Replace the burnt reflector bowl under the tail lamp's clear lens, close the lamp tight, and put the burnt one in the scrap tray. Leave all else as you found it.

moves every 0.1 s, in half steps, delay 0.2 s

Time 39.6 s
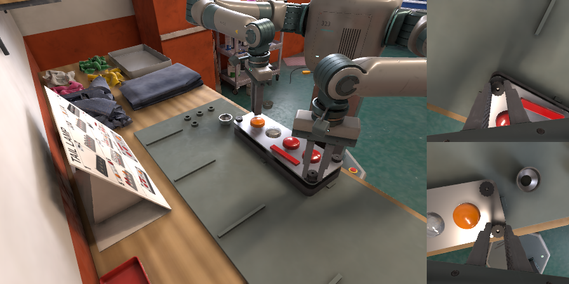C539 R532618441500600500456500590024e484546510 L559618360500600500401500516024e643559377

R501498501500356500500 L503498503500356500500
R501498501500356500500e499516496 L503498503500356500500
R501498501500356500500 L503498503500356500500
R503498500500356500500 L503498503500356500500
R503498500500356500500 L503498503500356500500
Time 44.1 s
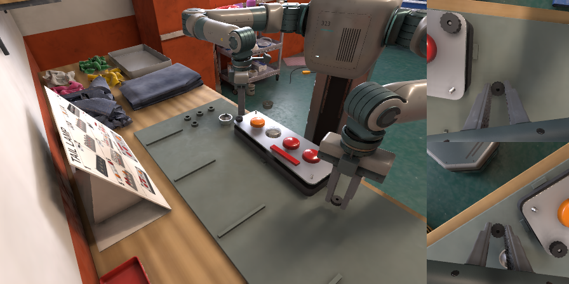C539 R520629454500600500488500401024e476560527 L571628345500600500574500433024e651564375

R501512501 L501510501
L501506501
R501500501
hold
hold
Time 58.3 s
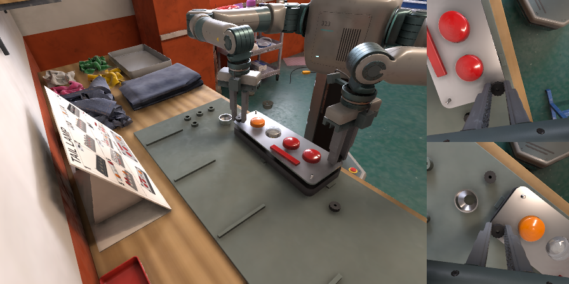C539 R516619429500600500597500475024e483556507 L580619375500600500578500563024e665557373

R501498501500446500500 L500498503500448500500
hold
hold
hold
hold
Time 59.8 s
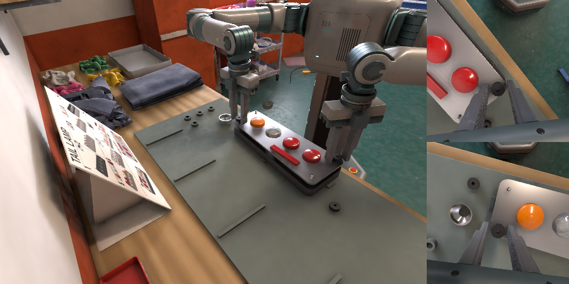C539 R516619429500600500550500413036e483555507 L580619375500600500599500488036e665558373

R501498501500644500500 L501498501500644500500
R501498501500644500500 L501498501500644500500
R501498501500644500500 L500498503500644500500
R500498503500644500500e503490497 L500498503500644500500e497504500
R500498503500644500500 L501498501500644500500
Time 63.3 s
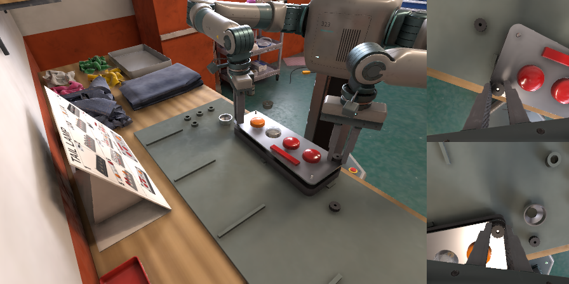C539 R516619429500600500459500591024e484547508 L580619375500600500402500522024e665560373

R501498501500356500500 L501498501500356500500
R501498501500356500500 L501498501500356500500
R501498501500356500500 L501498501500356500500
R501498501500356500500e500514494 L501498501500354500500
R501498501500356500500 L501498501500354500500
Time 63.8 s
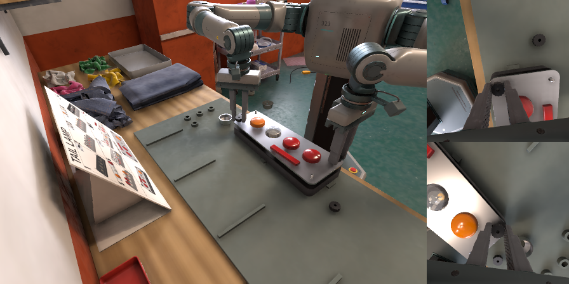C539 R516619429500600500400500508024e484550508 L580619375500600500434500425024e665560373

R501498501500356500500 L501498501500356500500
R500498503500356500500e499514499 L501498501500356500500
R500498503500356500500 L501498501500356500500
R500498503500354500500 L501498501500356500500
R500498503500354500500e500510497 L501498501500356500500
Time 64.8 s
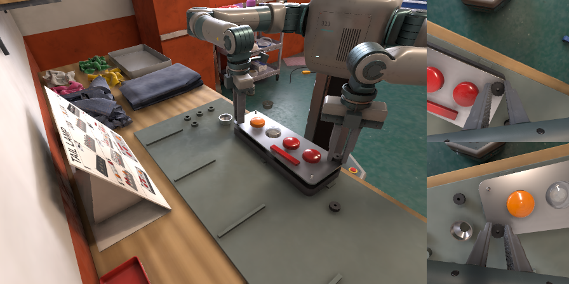C539 R516618429500600500546500411024e483555507 L580619375500600500599500484024e665557373

R501498501500358500500 L501498501500358500500
R501498501500364500500 L501498501500364500500
R501498501500382500500e500510497 L501498501500382500500
R501498501500414500500 L501498501500414500500
R501498501500448500500 L501498501500448500500
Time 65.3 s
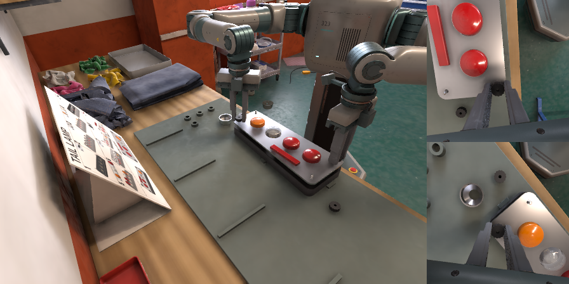C539 R516618429500600500600500492024e483557507 L580619375500600500565500576024e665556373

R501498501500474500500
hold
hold
hold
R501498501500518500514 L501498501499516501514
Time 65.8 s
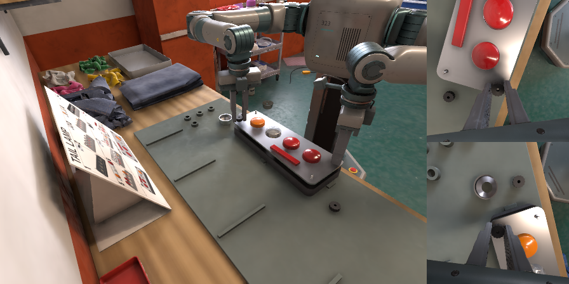C539 R516618429500600500599500516024e483557507 L580618375500600500546500589024e665556373

R501498501500540500512 L501498501499538501512
R501498501500578500500e501494499 L501498501500576500500
R501498501500608500500 L501498501500608500500
R501498501500630500500 L500498503500630500500e497506500
R501498501500640500500 L500498503500640500500
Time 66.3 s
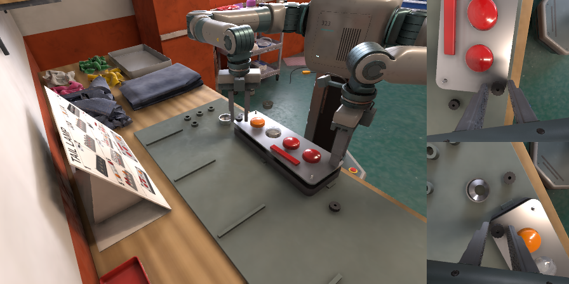C539 R516618429500600500598500478036e483556507 L580619375500600500575500566038e665557373

R500498503500642500500 L500498503500644500500
R500498503500644500500e501494499 L501498501500644500500
R500498503500644500500 L501498501500644500500
R501498501499644501500e503486497 L501498501500644500500
R501498501499644501500 L501498501500644500500
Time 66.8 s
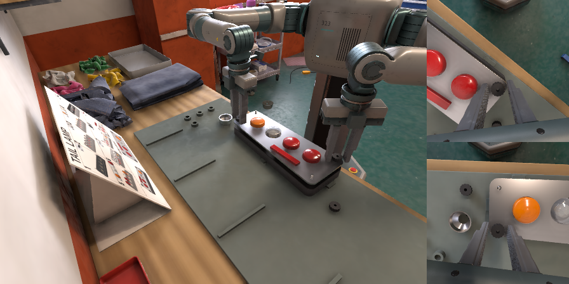C539 R516618429500600500530500405036e483555507 L580619375500600500595500468036e665558373

R501498501500644500500 L501498501500644500500e500502500
R501498501500644500500 L501498501500644500500
R500498503500644500500e503490497 L500498503500644500500
R501498501500644500500 L500498503500644500500
R501498501500644500500 L500498503500644500500
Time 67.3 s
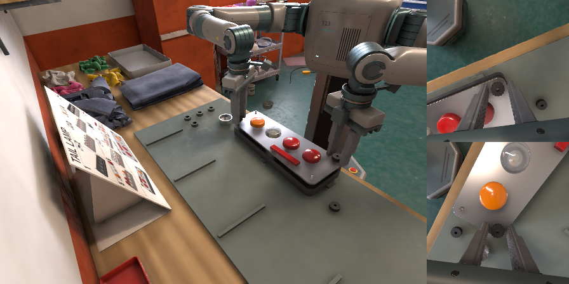C539 R516618429500600500431500428036e483552508 L580618375500600500517500401036e665559373

R501498501500644500500e503488497 L501498501500644500500
R501498501500644500500 L501498501500644500500
R500498503500644500500 L501498501500644500500
R501498501499644499500e503488497 L501498501500644500500
R501498501499644499500 L501498501500644500500
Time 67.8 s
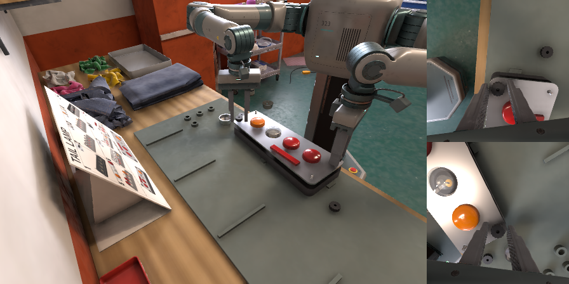C539 R516618429500600500403500525036e484550508 L580619375500600500422500437036e665560373

R501498501500644500500 L501498501500644500500
R501498504500644500500e504484496 L501498501500644500500e494500503
R501498501500644500500 L501498501499644499500
R500498503500644500500 L501498501499644499500
R501498501500638500500 L500498503500638500500
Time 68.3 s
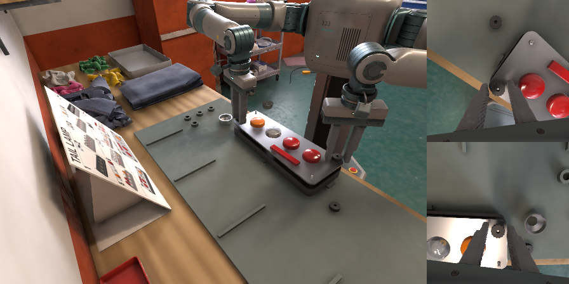C539 R516618429500600500476500597036e485546508 L580619375500600500408500538036e665561373

R500498503500628500500e504486499 L500498503500628500500
R501498501499600501500 L501498501500598500500
R501498501499566501500 L501498501500566500500
R503498503500534500500 L501498501500534500500
hold
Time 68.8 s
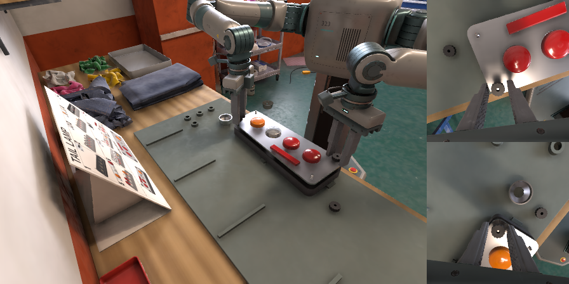C539 R516618429500600500557500582036e485543508 L580618375500600500467500594036e664562373

hold
hold
hold
R500498503500482500464 L501498504500484500464
R500498503500460500500 L500498503500462500500
R500498503499424499500 L501498501500424500500
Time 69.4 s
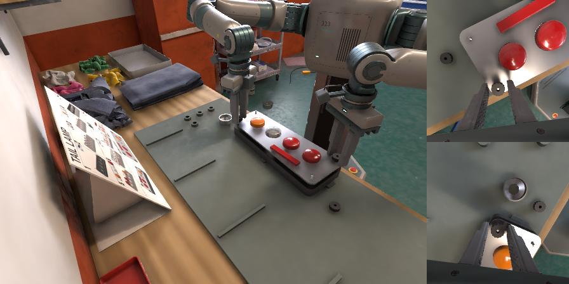C539 R516618429500600500561500579036e485543508 L580619375500600500472500596036e664562373

R501498501499392499500e497514497 L501498501500392500500e499494501
R501498501500370500500 L501498501500370500500
R501498501499360501500 L501498501500360500500
R501498501500358500500 L501498501500356500500
R501498501500356500500e499518496 L501498501500356500500
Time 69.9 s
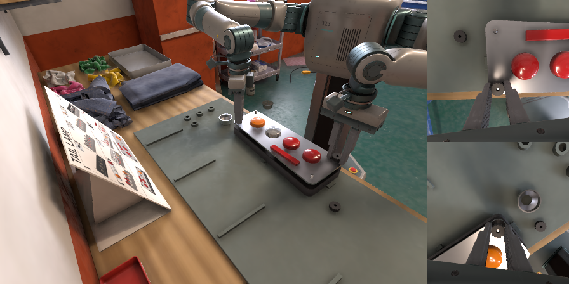C539 R516618429500600500498500600024e485546508 L580619375500600500419500558024e665561373

R501498501500356500500 L501498501500356500500
R501498501500356500500 L501498501500356500500
R501498501500356500500e497516497 L501498501500356500500e496492504
R501498501500356500500 L501498501500356500500
R501498501500356500500 L501498501500356500500
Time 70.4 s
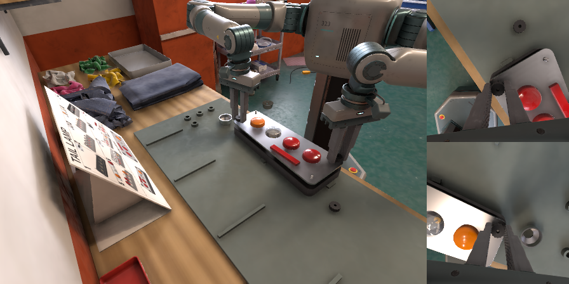C539 R516618429500600500412500547024e484549508 L580618375500600500410500457024e665561373

R501498501500356500500e499512499 L501498501500354500500
R501498501500356500500 L501498501500354500500
R501498501500356500500 L501498501500356500500
R501498501500354500500e499514499 L501498501500356500500
R501498501500354500500 L501498501500356500500
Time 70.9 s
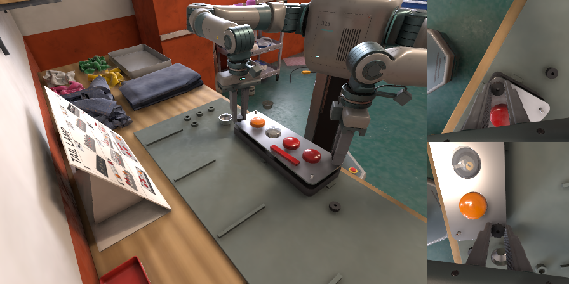C539 R516618429500600500416500446024e484552508 L580618375500600500494500400024e665559373

R501498501500356500500 L501498501500356500500
R501498501500356500500e500512494 L501498501500356500500e499494501
R501498501500356500500 L501498501500356500500
R501498501500356500500 L501498501500356500500
R501498501500356500500e500512497 L501498501500356500500
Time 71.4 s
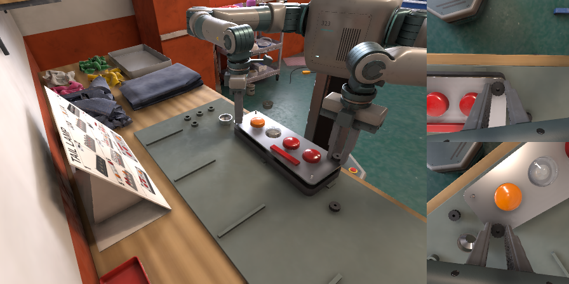C539 R516618429500600500508500400024e483554508 L580618375500600500585500447024e665558373

R501498501500356500500 L501498501500356500500
R501498501500356500500 L501498501500356500500e499490501
R501498501500362500500 L501498501500360500500
R501498501500372500500e502504496 L501498501500370500500
R501498501500400500500 L501498501500400500500
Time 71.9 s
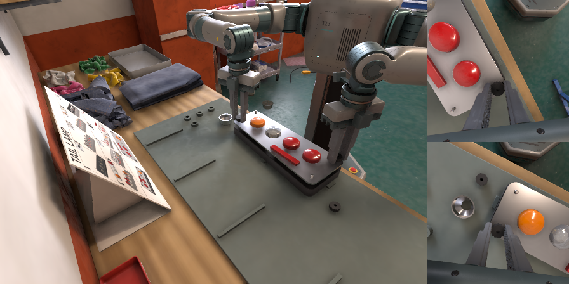C539 R516618429500600500591500458024e483557507 L580618375500600500588500548024e665556373

R501498501500434500500 L501498501499434501500
R501498501500466500500 L501498501499466501500
hold
hold
hold
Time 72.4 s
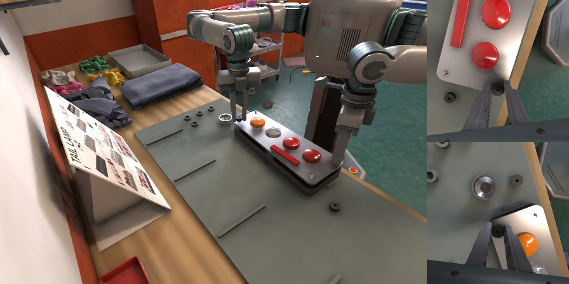C539 R516618429500600500599500515024e483557507 L580618375500600500547500588024e665556373

hold
R501498501500516500515 L501498501500518500515
R501498501500538500512 L501498501500540500512
R501498501500576500500 L500498503500576500500
R500500503500608500500 L500498503499608501500
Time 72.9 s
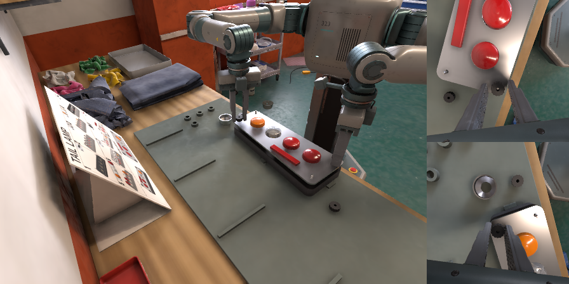C539 R516618429500600500600500507037e483557507 L580618375500600500554500584039e665556373

R500500503500630500500e501492499 L500498503499630501500
R500498503500640500500 L501498501499640501500
R501496501500644500500 L501498501500644500500
R501498501501644501500 L501498501500644500500e497504500
R501498501501644501500 L500498503500644500500
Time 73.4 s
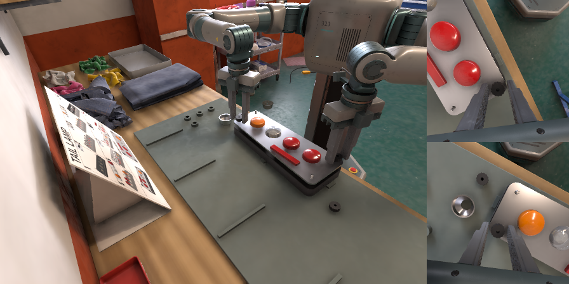C539 R516618429501600500567500426036e483555508 L580618375500600500600500509036e665558373

R501498501500644500500e503486497 L500498503500644500500
R500498503499644501500 L501498501500644500500
R500498503500644500500 L501498501499644501500
R501498501500644500500 L501496501499644501500
R501498501500644500500e503492495 L501498501500644500500
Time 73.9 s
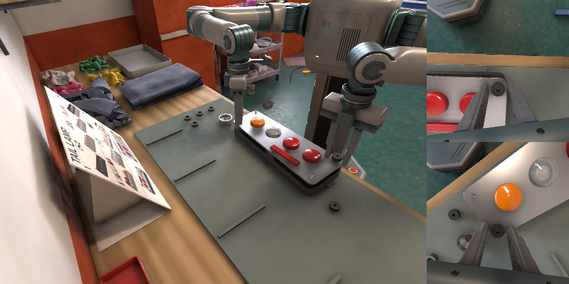C539 R516618429500600500467500406036e483553508 L580618375500600500556500417036e665559373

R501498501500644500500 L501498501500644500500
R501498501500644500500e503486497 L500498503500644500500
R501498501500644500500 L500498503500644500500
R501498501500644500500 L501498501500644500500e493500501
R500498503500644500500e504486496 L501498501500644500500
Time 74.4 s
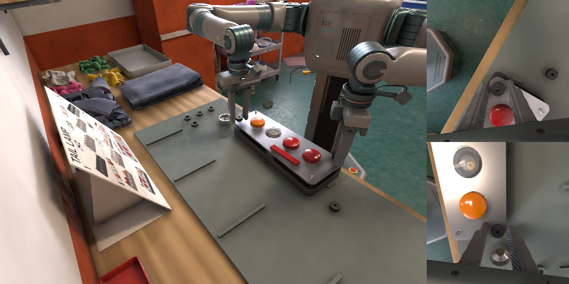C539 R516618429500600500401500483036e484550508 L580618375500600500455500411036e665560373

R500498503500644500500 L501498501500644500500
R501496501499644499500 L501498501500644500500
R503500503499644499500 L501498501500644500500
R501498501500644500500e504486496 L501498501500644500500
R500498503500644500500 L500498503500644500500
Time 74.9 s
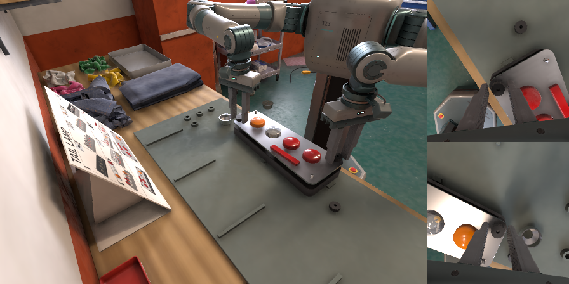C539 R516618429500600500438500578036e484548508 L580618375500600500400500497036e665560373

R501498501500644500500 L501498501499644501500
R501498501500638500500e504486499 L501498501499638501500
R500498503500628500500 L501498501499628499500
R501498501500600500500 L501498501499598499500
R501498501499566501500 L500498503499566499500
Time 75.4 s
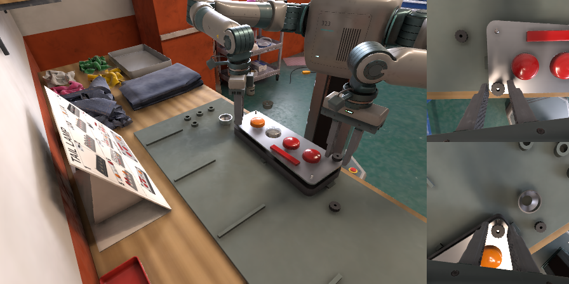C539 R516618429500600500535500594036e485544508 L580618375500600500446500584036e665562373

R501498501500534500500 L500498503500534500500
hold
R500498503
L501498501
hold
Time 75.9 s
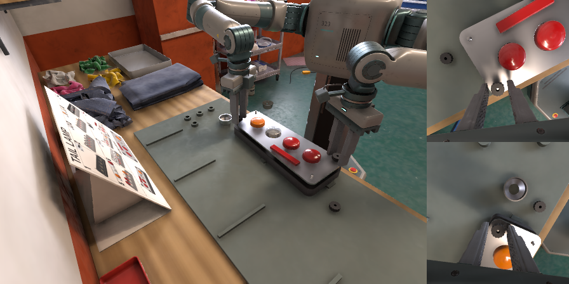C539 R516618429500600500561500579036e485543508 L580618375500600500473500596036e664562373

hold
R501498501499482501464 L501498501500482500464
R501498501499460501500 L501498501500460500500
R501498501500424500500e499508499 L501498501500424500500e497494500
R501498501500392500500 L501498501500392500500
R501498501500370500500 L501498501500370500500
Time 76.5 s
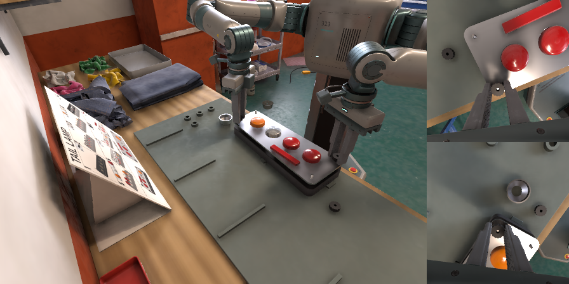C539 R516618429500600500544500590024e485544508 L580618375500600500454500589024e664562373

R501498501500360500500e497518497 L501498501500360500500
R501498501500358500500 L501498501500358500500
R501498501500356500500 L501498501500356500500
R501498501500356500500e499518496 L501498501499356499500
R501498501500356500500 L501498501499356499500
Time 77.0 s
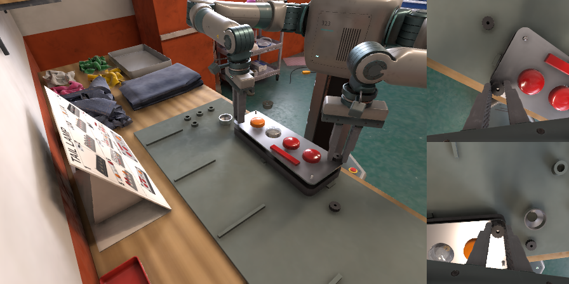C539 R516618429500600500448500585024e484547508 L580618375500600500400500509024e665561373

R501498501500356500500 L501498501499356499500e496490501
R501498501500356500500 L501498501500356500500
R501498501500356500500e500514494 L501498501500356500500
R501498501500356500500 L501498501500356500500
R501498501500356500500 L501498501500356500500
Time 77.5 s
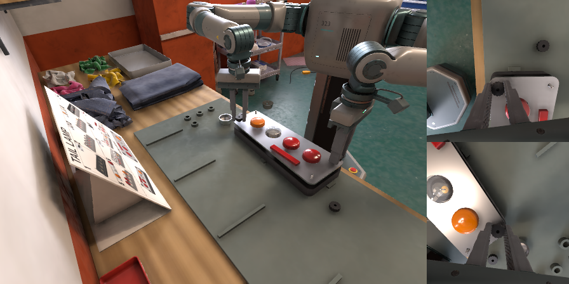C539 R516618429500600500400500496024e484551508 L580618375500600500444500417024e665560373

R501498501500356500500e500514494 L501498501500354500500
R501498501500356500500 L501498501500354500500
R501498501500354500500 L501498501500356500500
R501498501500354500500e502510493 L501498501500356500500
R501498501500356500500 L501498501500356500500e496492501
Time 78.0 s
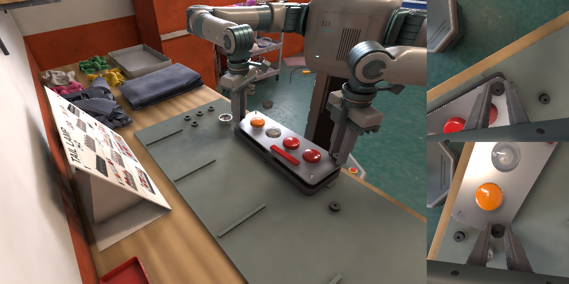C539 R516618429500600500456500410024e483553508 L580618375500600500546500411024e665559373

R501498501499356501500 L501498501500356500500
R501498501499356501500 L503498503500356500500
R500498503500356500500e500512497 L501498501500356500500
R500498503500356500500 L501498501500356500500
R501498501500356500500 L501498501500356500500
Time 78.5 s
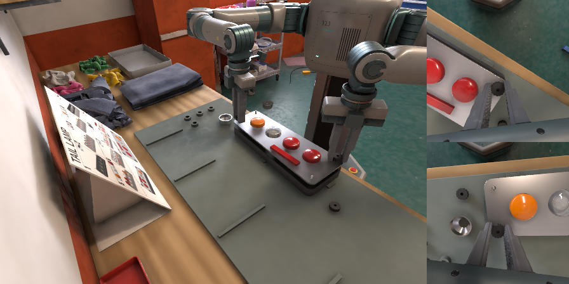C539 R516618429500600500557500418024e483555507 L580618375500600500600500497024e665557373

R501498501500362500500e502510496 L500498503500362500500e493490501
R501498501500372500500 L500498503500372500500
R501498501500402500500 L500498503500402500500
R501498501500434500500 L501496501500434500500
R501490501500466500500 L501490501500466500500
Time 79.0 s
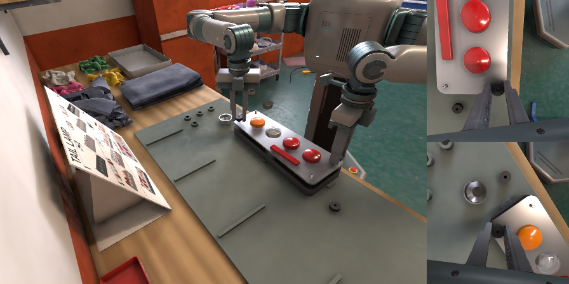C539 R516618429500600500600500501024e483557507 L580618375500600500559500581024e665556373

R501482501 L501482501
R501480501 L501480501
R500486503 L501484501
hold
R501496501
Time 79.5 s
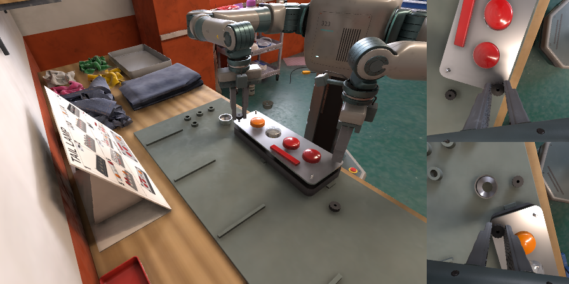C539 R516616429500600500599500516024e483556507 L580616375500600500546500589024e665554373

hold
hold
hold
R500490503 L501488504
R497480503 L501480501
R486472502500508500500 L507472493500504500500
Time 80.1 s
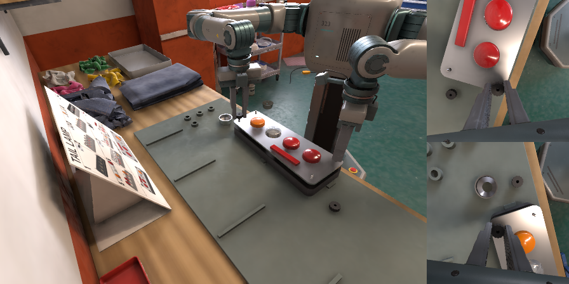C539 R516615429500600500599500516024e483556507 L580615375500600500546500589024e665554373

R469472501500518500500 L517472482500510500500
R446482500500534500500e497488511 L527482467500522500500
R428494498500550500500e493496517 L538496455500532500500
R414514497499566501500e492506515 L542518448500542500500
R408532496499576501500e492516512 L542538448497548500500
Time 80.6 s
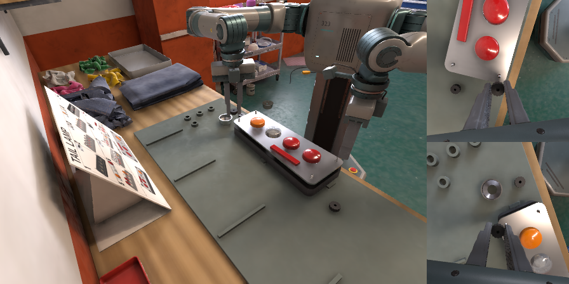C539 R508611428500600500600500499024e483553509 L584611371500600500556500583024e668553373

R419550497499574501500 L535554458497548500500
R436558498499566501500 L524560470497544500500
R460558501500552503500 L514554482500534500500
R477556502500538503500 L507548493500524500500
R491554502 L504548499500514500500
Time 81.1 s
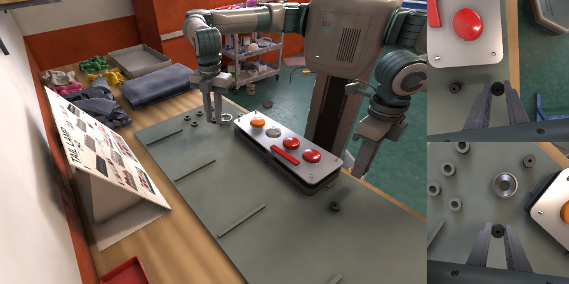C539 R493621427500600500587500450024e481558512 L590622362500600500579500561024e675559372

R499552501 L503550500
R501542501 L501542501
R501526501 L501526501
R501514501499500499500 L500512503
L500504503
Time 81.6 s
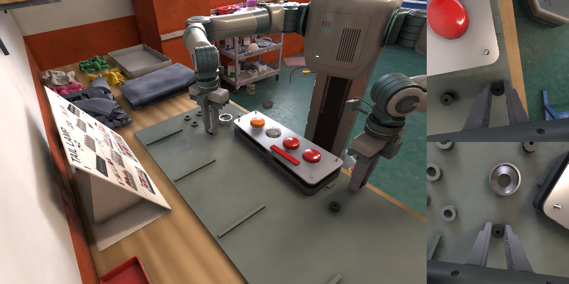C539 R491631427500600500582501443024e481564512 L591631361500600500583500556024e675564372

hold
R501500501
hold
hold
R501500501500500500516 L501498501500500500540
L501498501500500500540
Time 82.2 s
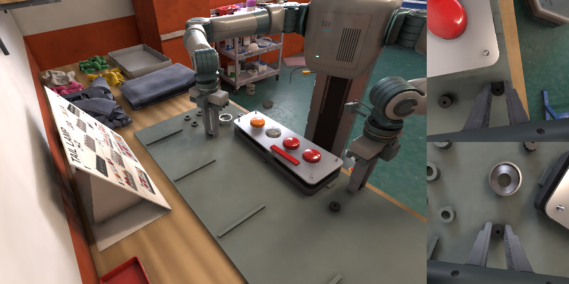C539 R491632427500600500582500443024e481564512 L591632362500600500583500556024e675564372

L501498501500500500540
L501498501500500500540
L501498501500500500540
L501498501500500500525
hold
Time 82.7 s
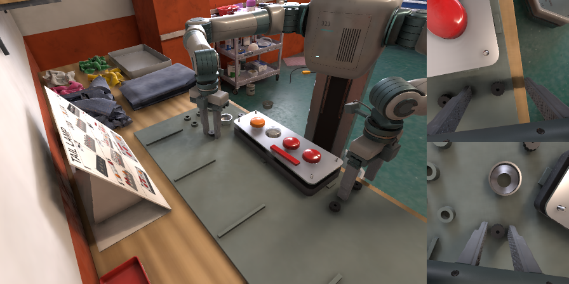C539 R491632427500600500582500443040e481565512 L591632362500600500583500556112e675564372

hold
R500492503 L500490503
R500482503 L500476503
R500470503 L500454503
R501460501e503476495 L501434501
R503454503 L501422501
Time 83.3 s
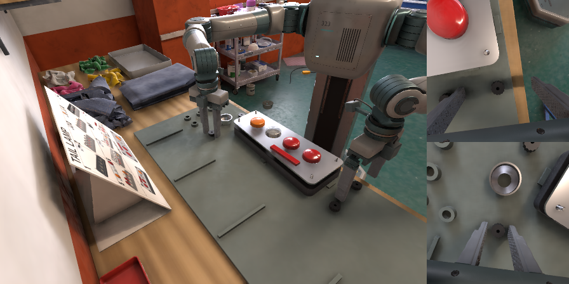C539 R491630427500600500582500443040e481564512 L591629362500600500583500556128e675563372

R501448504 L501416501
R498440507 L494424508500522500500
R492432512 L483436520500560500500
R487432522 L468452537500596500500e460476504
R481440530 L447464555500616500500
